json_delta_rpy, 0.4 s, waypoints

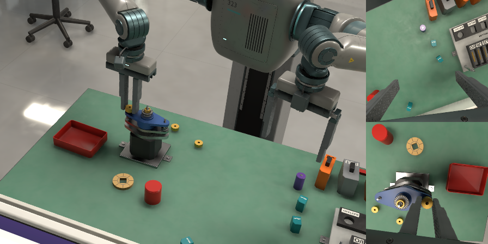R 590 -104 149, 0 -1 -100, 15 -99 1, 24. L 582 371 265, 0 0 -100, 0 100 0, 128. Camera 1545 634 1051, -68 -40 -62, -56 83 8

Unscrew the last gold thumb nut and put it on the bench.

{"right": {"position": {"x": 1.1, "y": 1.1, "z": 0.0}, "rotation": {"roll": 0.5, "pitch": 0.3, "yaw": 61.0}, "grip": 0.00}, "left": {"position": {"x": 0.0, "y": 0.7, "z": -0.8}, "rotation": {"roll": 0.2, "pitch": 0.3, "yaw": 0.0}}}
